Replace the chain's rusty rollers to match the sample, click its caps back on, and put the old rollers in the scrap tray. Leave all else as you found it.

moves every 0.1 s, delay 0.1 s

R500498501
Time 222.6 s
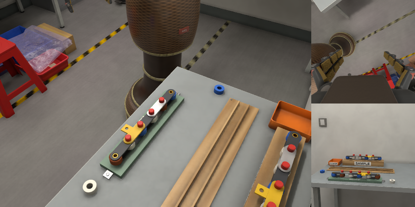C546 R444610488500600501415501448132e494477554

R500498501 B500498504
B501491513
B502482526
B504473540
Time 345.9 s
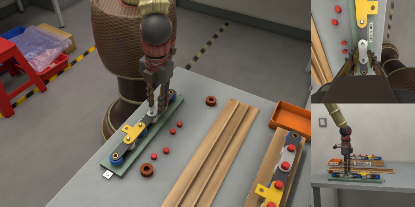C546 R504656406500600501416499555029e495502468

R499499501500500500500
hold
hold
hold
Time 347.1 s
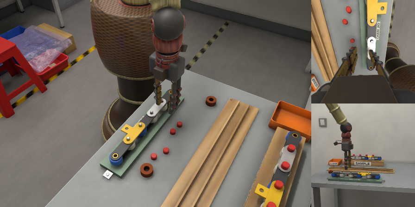C546 R515651401499600501416499555042e501502467

R524524490
R513524495
R504519499
R501512501
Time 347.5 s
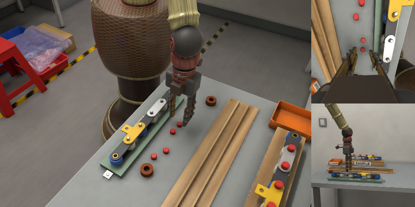C546 R523662397499600501416499555041e506510461

R500506501
hold
hold
hold
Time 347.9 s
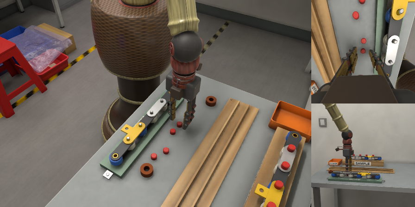C546 R523664397500600501416499555041e506511460

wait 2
R499504501500500500492
R500509502
R500511502
R500507500
R499503501
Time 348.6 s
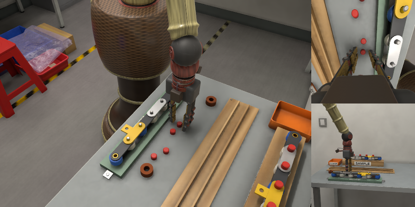C546 R523668397499600501416499555034e507514458

hold
hold
hold
hold
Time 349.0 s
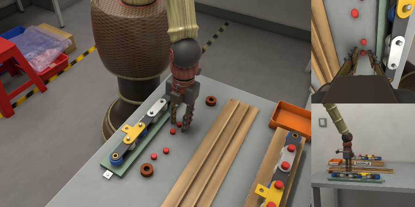C546 R523668397500600501416499555033e507514458

hold
R500498501500500500475
hold
hold
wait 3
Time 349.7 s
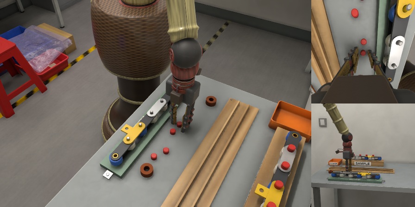C546 R523668397499600501416499555027e507514458

hold
hold
hold
hold
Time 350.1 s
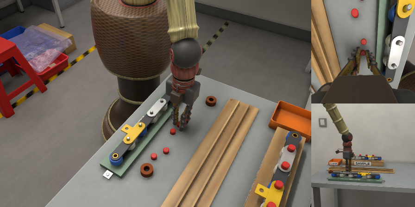C546 R523668397499600501416499555017e507514458

R499497501
R499495501
R499489502
R498481503
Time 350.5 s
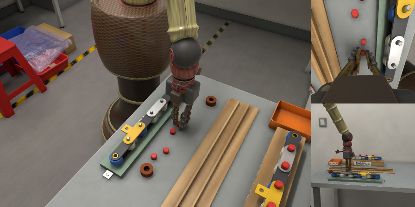C546 R523667398499600501416499555017e507513459

R494472507
R487465514
R480464522
R475469527
